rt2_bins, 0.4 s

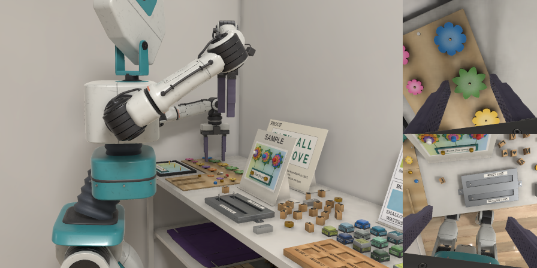R 371 31 304, 0 0 -100, 0 -100 0, 128. L 451 618 21, 1 0 -100, 100 4 1, 69. Base. Camera 59 -1370 448, 16 98 -15, 99 -16 0

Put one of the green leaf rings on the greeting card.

0 128 128 128 128 128 128 0 128 128 129 128 128 128 149 128 128 128
